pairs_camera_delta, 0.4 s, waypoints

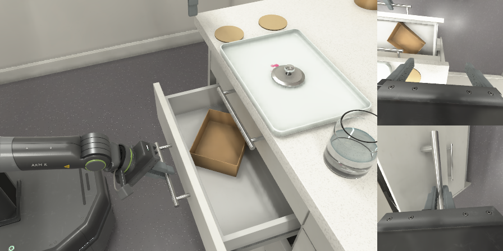R -55 119 873, 70 30 65, -65 65 40, 12. L -9 -304 826, 3 67 74, -31 -70 64, 110. Camera 761, -3 -67 -74

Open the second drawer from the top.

R: position x=-86 y=+22 z=-17 rotation rx=+0.1 ry=-0.1 rz=+0.0 grip=-12 | L: position x=-2 y=+0 z=-1 rotation rx=+0.0 ry=+0.1 rz=-0.1
